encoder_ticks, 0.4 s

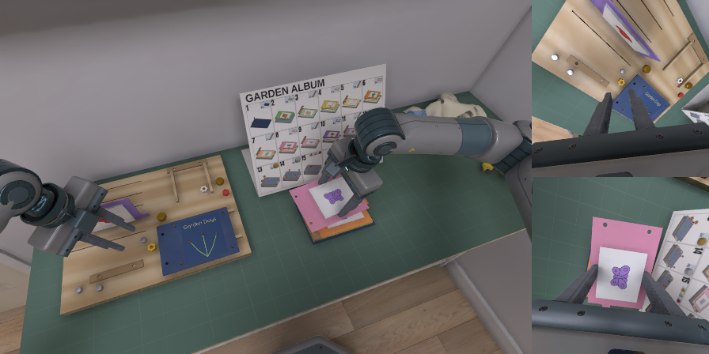R joints 78 40 -73 123 -99 97 -17, 527 -152 891, 10 7 -99, 99 11 11, 89. L joints 93 67 -87 109 101 -83 -87, 555 355 937, 5 -25 -97, 76 -61 20, 34. Torso joints 631. Base. Camera 223 143 1522, 54 -19 -82, -32 -95 1
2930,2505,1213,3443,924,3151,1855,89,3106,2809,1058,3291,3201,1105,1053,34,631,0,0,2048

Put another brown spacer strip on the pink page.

2927,2536,1187,3416,960,3177,1885,70,3108,2817,973,3319,3084,1072,1461,34,628,0,0,2048
